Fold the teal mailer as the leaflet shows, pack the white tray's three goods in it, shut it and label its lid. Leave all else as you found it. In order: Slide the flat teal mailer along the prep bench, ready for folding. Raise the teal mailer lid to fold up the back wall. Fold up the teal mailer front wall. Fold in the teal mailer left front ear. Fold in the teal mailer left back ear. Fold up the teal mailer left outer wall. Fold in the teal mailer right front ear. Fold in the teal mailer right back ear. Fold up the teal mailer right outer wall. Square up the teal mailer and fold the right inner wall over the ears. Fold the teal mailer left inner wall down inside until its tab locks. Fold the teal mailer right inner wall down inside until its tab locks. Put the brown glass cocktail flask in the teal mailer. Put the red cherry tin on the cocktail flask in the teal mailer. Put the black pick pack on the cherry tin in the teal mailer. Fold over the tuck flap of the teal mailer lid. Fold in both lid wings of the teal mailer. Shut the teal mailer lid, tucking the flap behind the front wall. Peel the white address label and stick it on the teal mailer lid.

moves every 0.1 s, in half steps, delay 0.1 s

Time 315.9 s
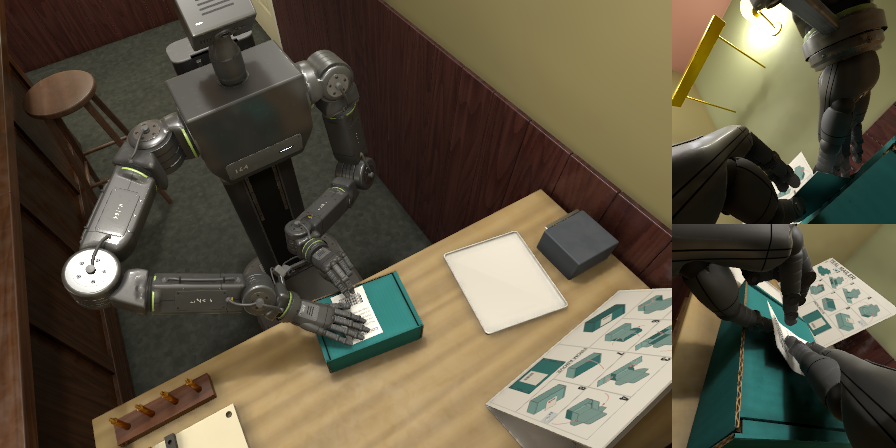C553 R471731346516599496597483483028t547587563i522621580m504632582r485623580l467604572e372664345 L483716360560541431477591534014t514478604i519453606m506449605r492466549l481466545e489733463

Rt499501499i500494507m500486514 Lt499504500i501495499r500500505l500500503
Rr500491509 Lr500501504
Rm500485515r500492509 Lr500500504
Rm500484515r500492509 L503500499t499500501r500500502l500500501
Rm500484515r500491509 L503502499t498499501
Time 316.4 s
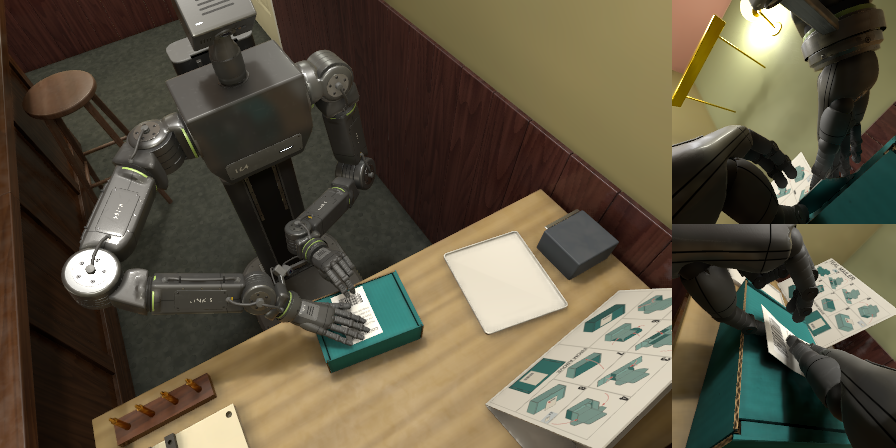C553 R471730346516599496597483483026t547588562i522621581m504631583r485623581l467604572e372664345 L483716360560541431477591534024t513483604i520446605m506447605r492466555l481466548e489733463

Rm500483516r500490509
Rr500489510 Lt498498500l501501501
Rm500483516r500492507 Lt499498500
Ri500495505m500482516r500492508
Lt499498500
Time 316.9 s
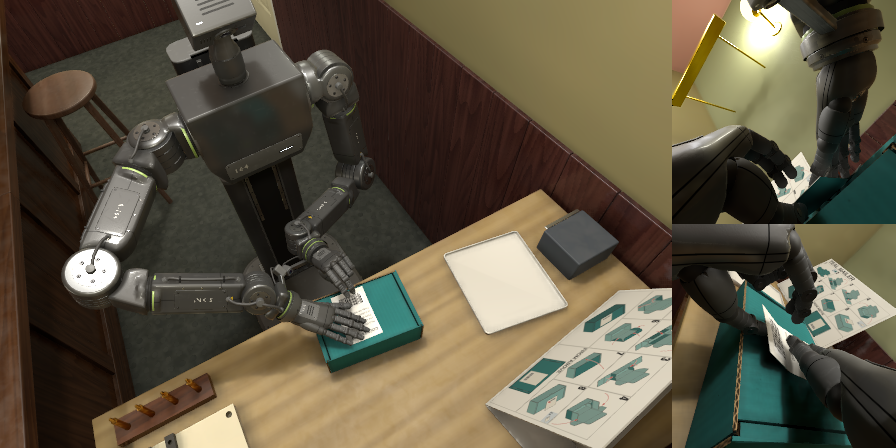C553 R471730346517599496597483483025t546588562i522620582m503630584r485621582l467604572e372664345 L483716360560541431477591534022t513481605i520446605m506447605r492466555l482467550e488733463

L503500499t499499499
Rm500481517 L502500501504500500500
L500498509513500505500
L497496514521500507500
Rm500480517 L494496519525500509500t499499500
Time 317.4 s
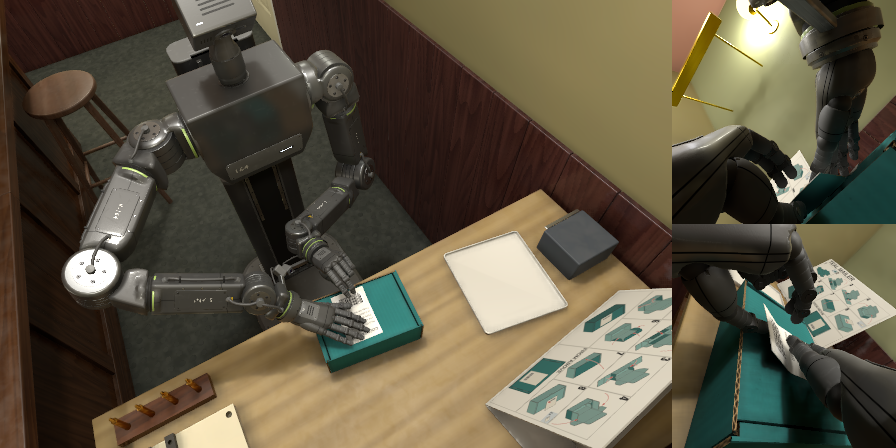C553 R471730346517598496597483483025t546588562i522620582m503630584r485621582l467604572e372664345 L483716360559544433476589538020t512479604i520446605m506447605r492466555l482467550e488733463

L496496516521500507500t500498501
L497498510t501497501
Rm501480518 L500500504507500504500t501496500
Ri501496504m501479518
hold
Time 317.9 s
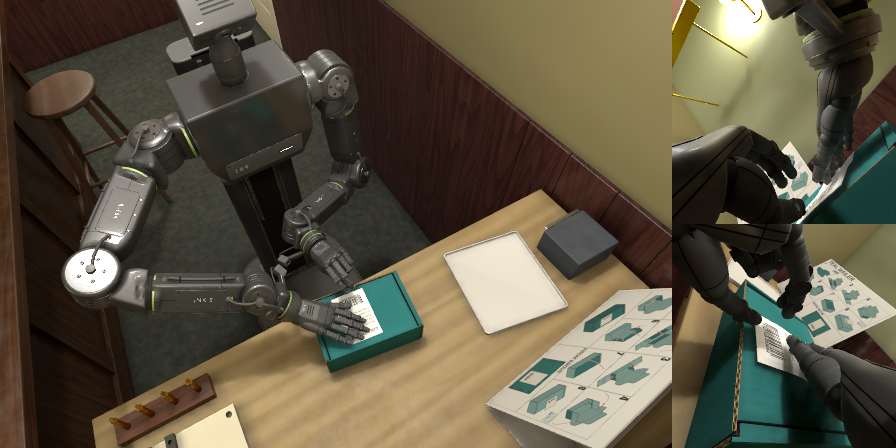C553 R471730346517598496597483483025t546588562i522620582m503630584r485621582l467604572e372664345 L482716363557554438472584547017t512476605i520446605m506447605r492466555l482467550e485734465

L500500500
hold
Rm500478518r501493507 L502490513
L509470534498500499500
Rm500477519 L531458551496500498500
Rr500493507 L568460559495500497500e536496565
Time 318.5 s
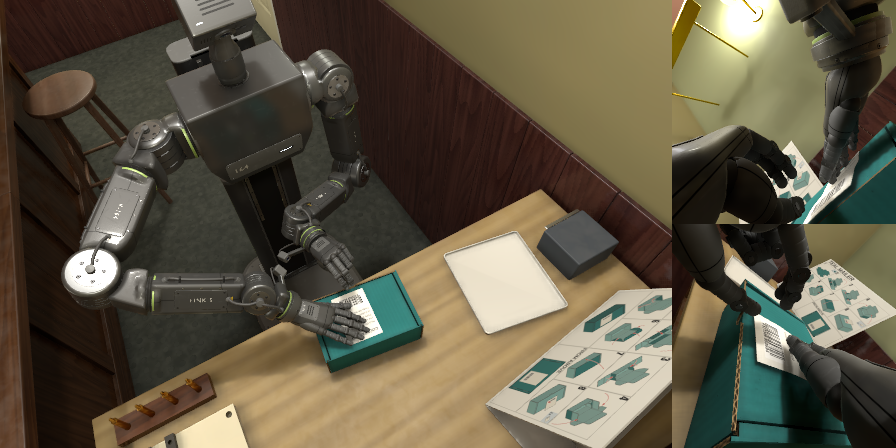C553 R471730346517598496597483483025t546588562i523620582m504630584r485621582l467604572e372664345 L482714366557554438472584547016t513475604i520446605m506447605r492466555l482467550e485734467

R495506504i500497503 L603470558493500496500e557488576
R495476504m500477519e516452495 L626480552493500496500e577480580
R490462522 L637484549493500496500e595468576
R480464550i500500501 L640486548e602458576
R475486564i500502498m500481513r500502498 L639484550492498498500e602446576
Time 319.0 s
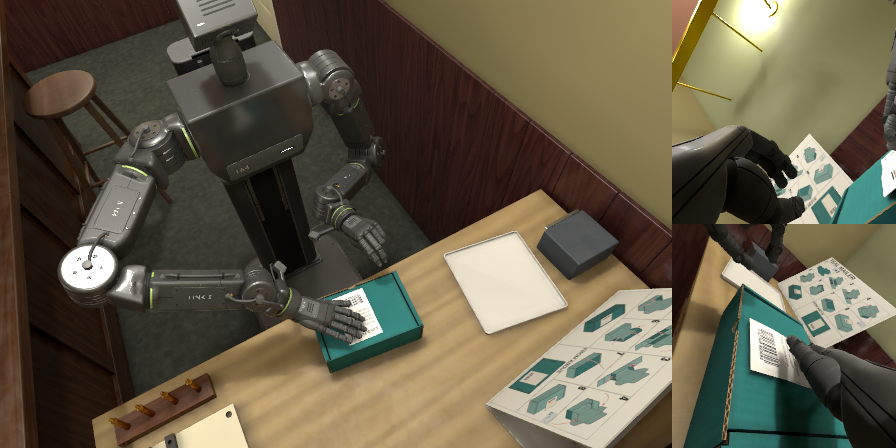C553 R471727347514599497597486482019t546588562i523617585m503620594r485615588l467604572e373660345 L503709376557551436474586544016t513475604i520446605m506447605r492466555l482467550e497732480

R479514552i500503497m501487508r500506494 L638484552e600438577
R487536532m502491505r500506494 L616486542495498497500
R492552514i499500500m503495503r500504496 L579492527496498498500
R495552509m504493504r500502498 L539496512
R497546505m505492506
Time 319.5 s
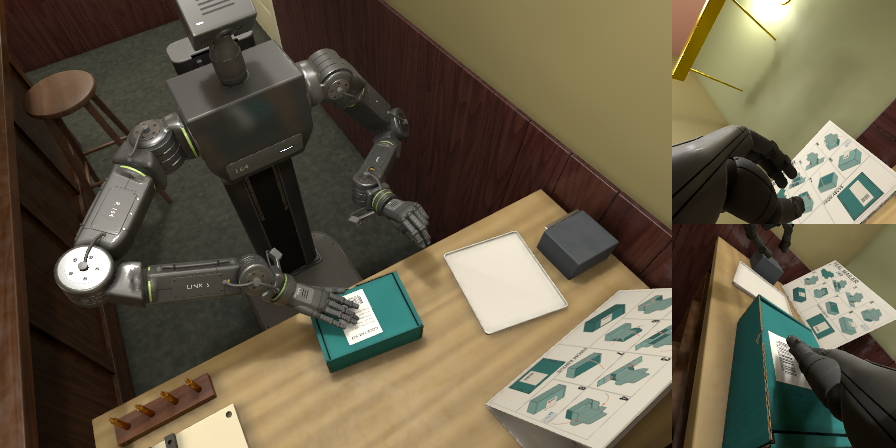C553 R468728354514599496597485481020t546588562i522618584m499622592r485621583l467604572e370662346 L525706384558548434475588541016t513475604i520446605m506447605r492466555l482467550e515721493

R503518504m505490508
R505480503i501503496m506489510 L505502498500500500500
R498462520m506489510 L504502500
R487464550i500500499m507490509
R480486562m506493506
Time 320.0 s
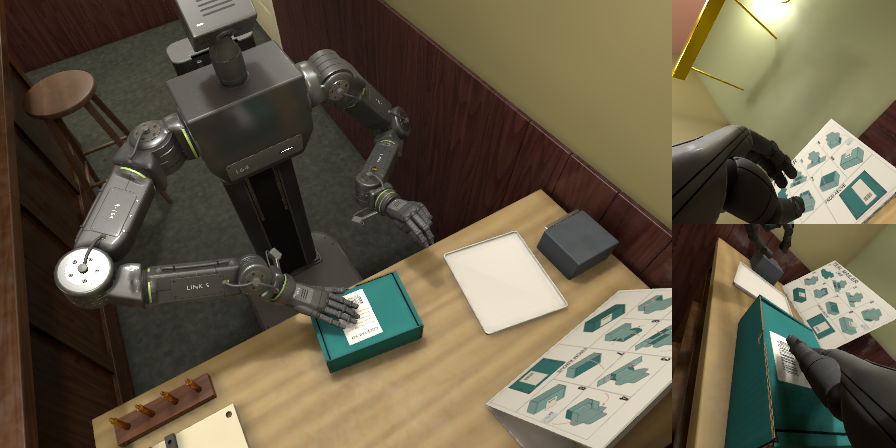C553 R468727355513599497597486481019t546588562i522619584m503621593r485622582l467604572e369663346 L527707383558548434475588541016t513475604i520446605m506447605r492466555l482467550e515721494

R480512550i500499500m504497503e502510501
R487534527i501504495m499506495e504520500
R494548511m498508494e511528501
R498548504m498506495e509524500
Ri500503496m498503496e509518500
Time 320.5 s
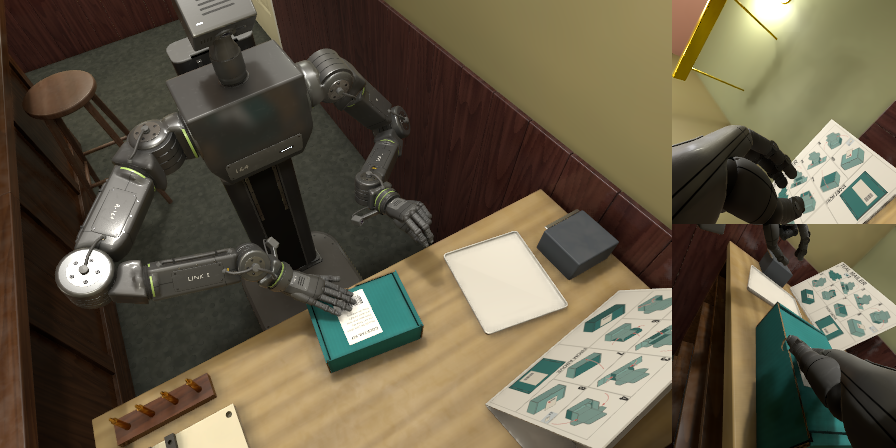C553 R465729362512599497598488482024t546588562i522619584m505629585r485622582l467604572e369664346 L526706384558547434475588541016t513475604i520446605m506447605r492466555l482467550e515720494

R500512500m498500499
R502482501i500497503m498499501
R503454499i500499500m498498502
R502434501i501500499m498498502r500498503
R483428493502502505500m499501499r500499501
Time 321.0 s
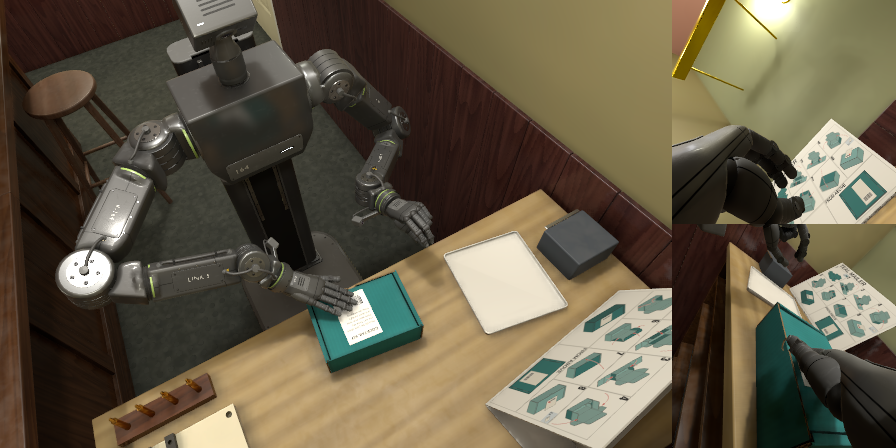C553 R465728362512599497598488482023t546588562i522618584m503629586r485622582l467604572e369665346 L527707383558548434475588541016t513475604i520446605m506447605r492466555l482467550e515721494

R451440481501506503500m501501499
R424456464502512501500i500502497e416460525
R407466454500514500500m501501498r500499500
R400470450500516500500r500503497
R400472450500516500500
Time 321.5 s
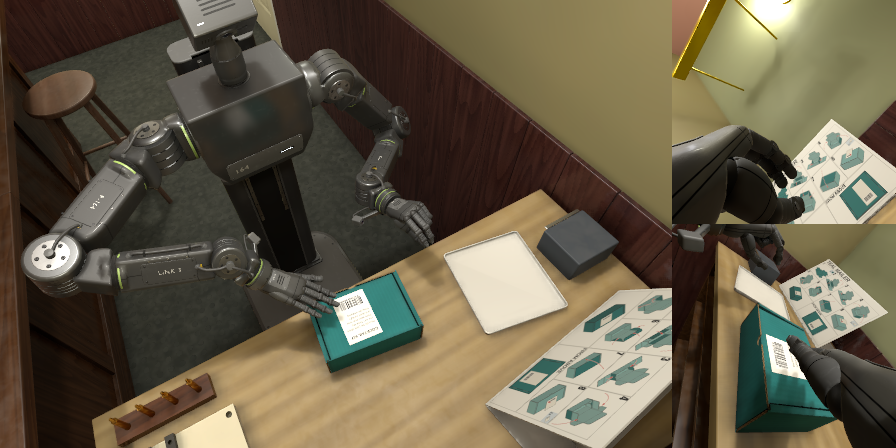C553 R454717357511599497597489476024t546588562i522619584m504629586r486618586l467604572e358656349 L526706384558547434475588541016t513475604i520446605m506447605r492466555l482467550e515720494

R400472450500516500500m500501498
R400472450500516500500m500501498r500500499
R415476459500514500500r500500499
R445484475
Rr500499500
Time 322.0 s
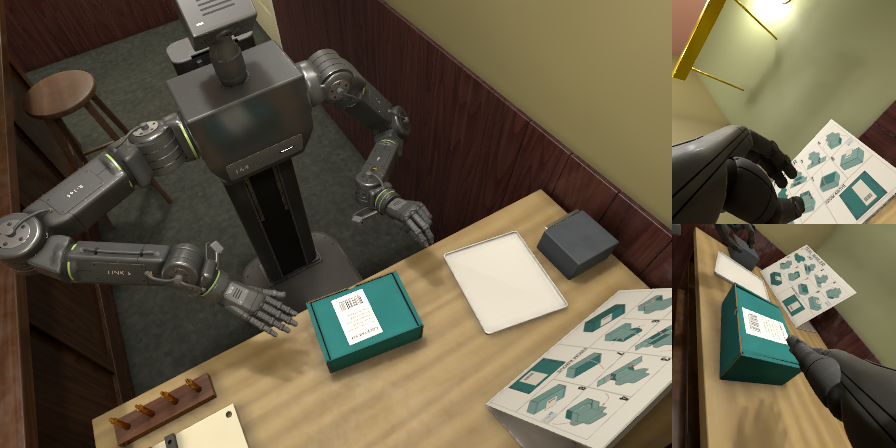C553 R436712347511599496594488467023t546588562i522619584m504627588r486619585l467604572e337654361 L526706384558547434475588541016t513475604i520446605m506447605r492466555l482467550e515720494

Rr499503496
R498498499
hold
Rr500503496
hold
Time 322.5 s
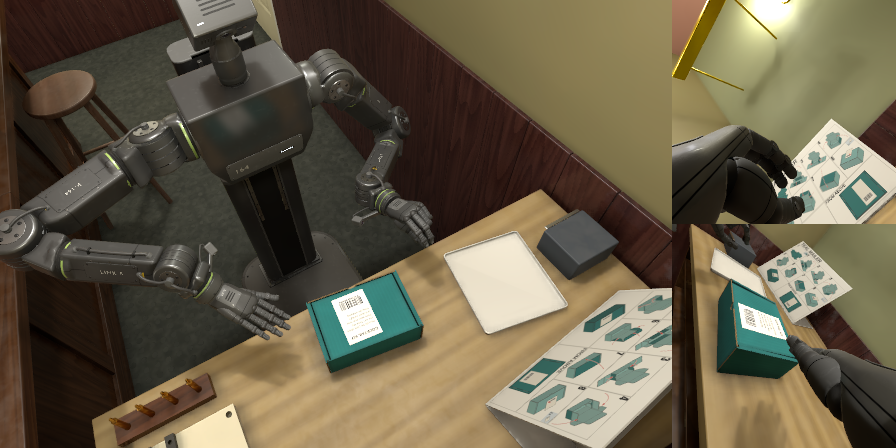C553 R434712346511599496593489465023t546588562i522619584m504627588r485619585l467604572e334655363 L526707384558547434475588541016t513475604i520446605m506447605r492466555l482467550e515720494

hold
hold
L501500503
hold
hold
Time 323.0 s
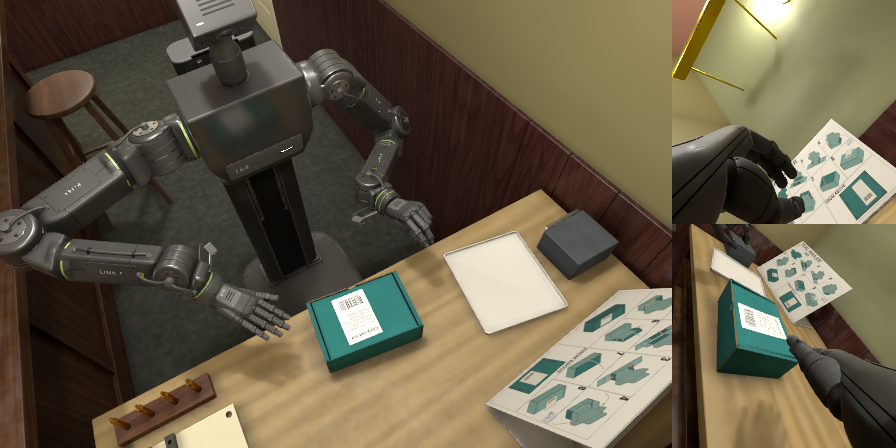C553 R434712346510599496593489465023t546588562i522619584m504627588r486619585l467604572e334655363 L526707384558547434475588541016t513475604i520446605m506447605r492466555l482467550e515720494

L498500504
done
